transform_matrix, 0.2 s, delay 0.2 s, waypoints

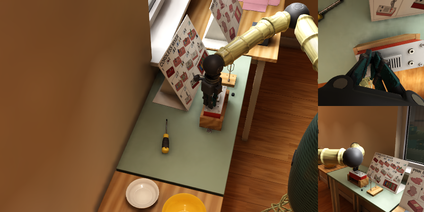R 602 -246 125, 0 0 -100, -36 -93 0, 10. Base. Camera 286 888 1393, 31 -60 -74, -91 -42 -4
matrix: 0.933 -0.361 -0.004 0.602 -0.361 -0.933 -0.002 -0.246 -0.003 0.004 -1.000 0.125; gripper: 0.010
base: 0.000 0.000 0.000

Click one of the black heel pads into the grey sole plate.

matrix: 0.932 -0.361 -0.013 0.602 -0.361 -0.932 -0.004 -0.246 -0.011 0.008 -1.000 0.108; gripper: 0.000
